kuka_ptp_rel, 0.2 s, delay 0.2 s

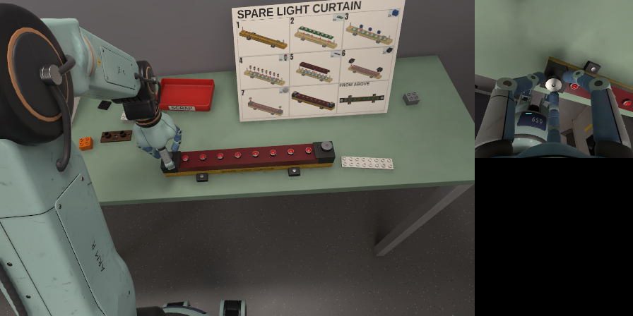R joints -2 14 118 -1 39 102, 398 16 71, 0 0 -100, -16 -99 0, 35, tips 0 -25 146, 23 12 146, -22 13 147. Torso joints 253. Base. Camera -29 -196 722, 53 5 -85, -3 -100 -7

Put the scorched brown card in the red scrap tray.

PTP_REL {A1 -1.31, A2 -0.94, A3 -2.72, A4 -0.22, A5 3.62, A6 -5.11}
